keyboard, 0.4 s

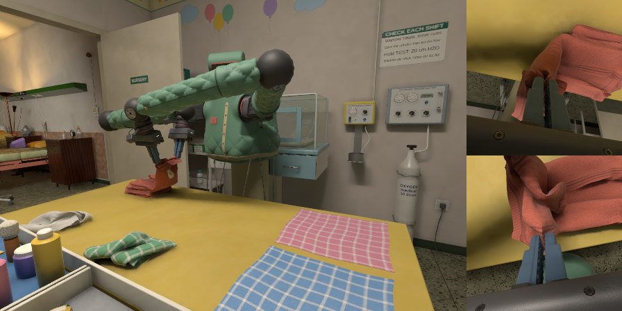R -252 159 1038, -17 94 -29, -87 0 50, 5. L -311 160 931, 17 94 29, -86 0 50, 4. Base. Camera 1143, 0 16 99, 100 2 0

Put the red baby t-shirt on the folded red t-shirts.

R> a34 f2 w20 z2 L> a37 f3 w21 z2
